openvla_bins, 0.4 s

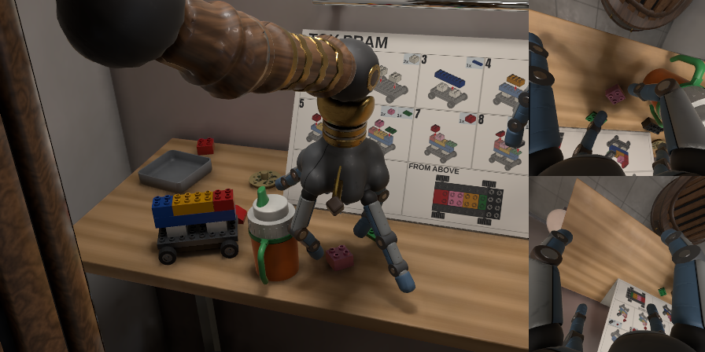R 414 -27 991, 10 87 48, -78 -23 58, 195, tips 0 -110 179, 109 0 179, 0 109 179, -109 0 179. L 111 92 1198, 1 81 59, -82 35 -46, 62, tips 0 41 179, 144 0 159, 0 -41 179, -144 0 160. Base. Camera 716, -10 -87 -48

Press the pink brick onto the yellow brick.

128 128 128 128 128 128 255 128 128 128 128 128 128 128 128 128 128 128 128 130 139 134 128 128 128 60 128 119 128 128 128 128 128 137 128 128 128 128 128 128 128
